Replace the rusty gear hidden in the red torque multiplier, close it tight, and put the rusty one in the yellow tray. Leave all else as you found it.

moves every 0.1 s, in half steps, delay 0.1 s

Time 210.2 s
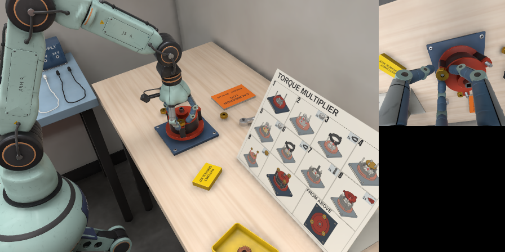C538 R466673474500600500517500598034t500474647i521512646m478512647e399560449

R500500500498382501500
R500500500498384501500
R500500500499382498500
R500502500499382498500
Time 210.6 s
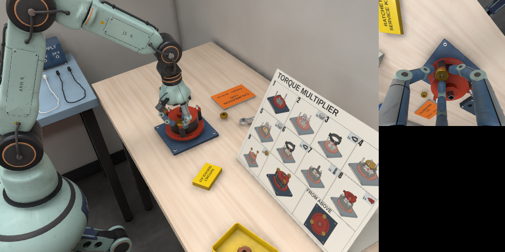C538 R466673474500600500434500575034t500474647i521512646m478512647e399560449

R499502503498380501500
R501502502498380501500
R500502500500408500500t500506500i497498501m505497500
R500502500500456500500
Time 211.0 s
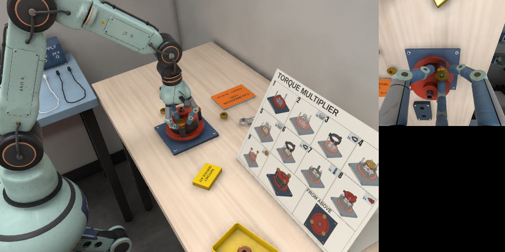C538 R466673474500600500400500498034t500475647i521512646m478512647e399560449

R500500500500488500500t500506500i496498501m505497500
Rt500506500i495497500m505497500
Rt500501499i494497499m501500499
Rt500503499i497498499m503499499
Rt500512495i487493493m514492493
